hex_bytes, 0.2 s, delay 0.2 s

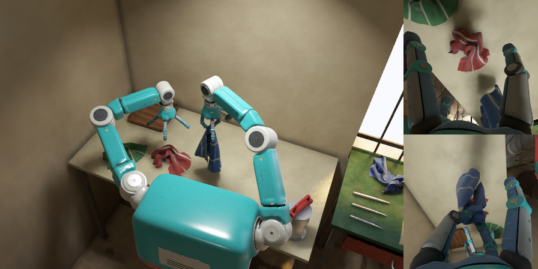R 41 1109 1148, 0 100 -1, -100 0 -7, 0, tips 0 -1 122, 75 0 122, 0 11 121, -75 0 122. L -158 1232 1275, 0 100 -1, 12 1 99, 126, tips 0 73 123, 94 0 111, 0 -73 123, -96 0 108. Base. Camera 1460, 0 71 71, 100 0 0

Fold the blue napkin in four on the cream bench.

8047C88A6800800800FFF800800800800800800800800800800800800800800800800800800000800800800800800800800800800800800800800800800
